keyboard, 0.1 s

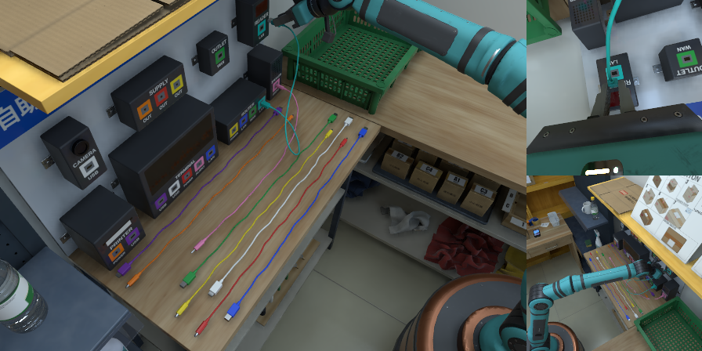R 48 601 1024, -67 59 45, -56 0 -83, 16. Camera 906, 0 78 63, 100 0 0

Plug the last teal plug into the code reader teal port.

> s1 x16
